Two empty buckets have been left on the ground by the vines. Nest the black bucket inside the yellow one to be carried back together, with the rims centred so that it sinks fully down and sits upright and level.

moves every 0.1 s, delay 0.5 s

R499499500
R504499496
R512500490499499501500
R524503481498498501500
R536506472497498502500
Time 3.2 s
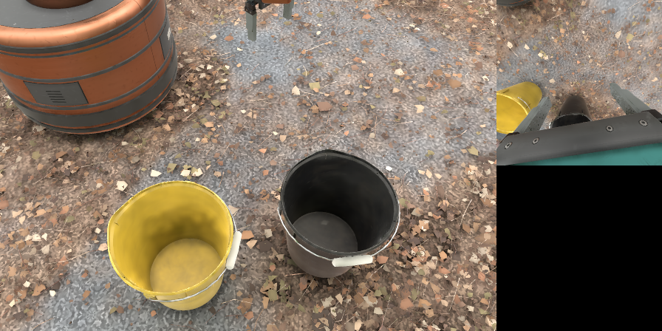C555 R513646452500600500572500570110

R545509465496497503500
R549512461496497503500
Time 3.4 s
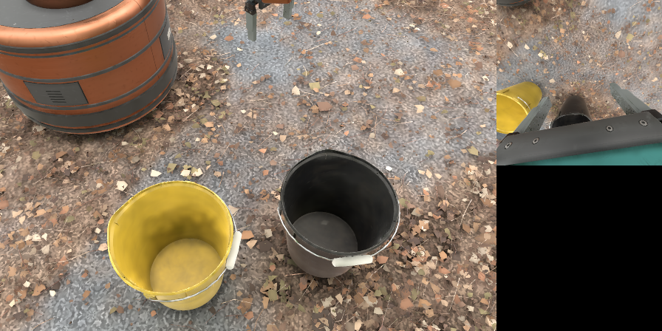C555 R513646452500600500572500570110

R550515460496496503500
R550517460496497503500
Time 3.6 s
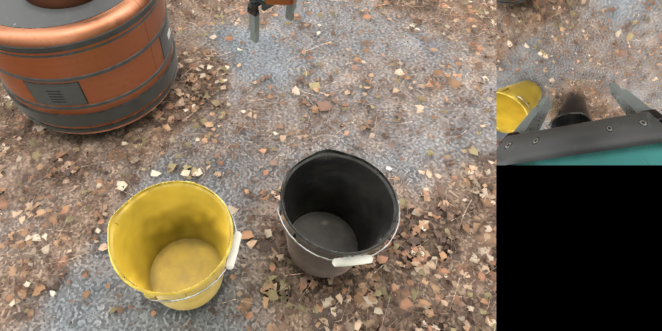C555 R517647449499600499571501570110

R550520460495497503500
R550522461495497503500
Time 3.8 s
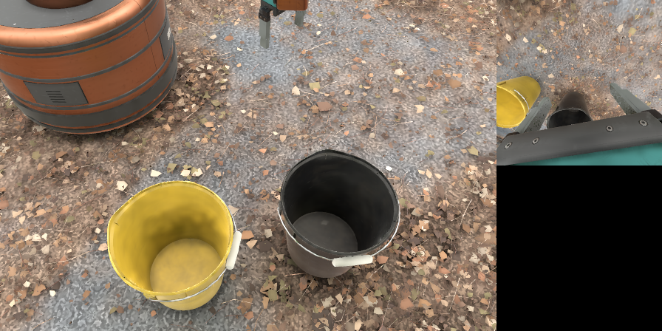C555 R524648443497600497570504571110

R548525461495496503500
R547527461495496503500
